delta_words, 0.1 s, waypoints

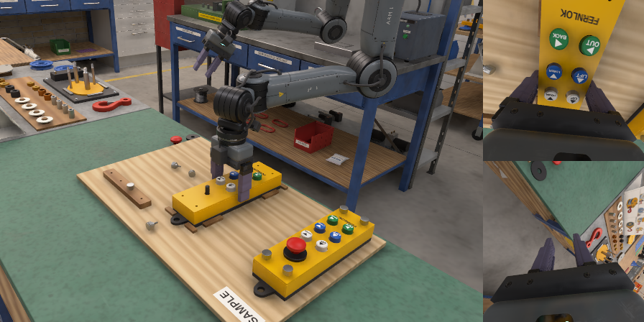R -110 381 1351, -53 84 -10, -80 -53 -26, 38. L -2 517 843, 0 100 -1, 67 -1 -74, 85. Base. Camera 565, 2 47 88, 100 -5 0

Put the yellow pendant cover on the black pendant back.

R right 0 L down 2 tipaway 0 open 6 B500500500
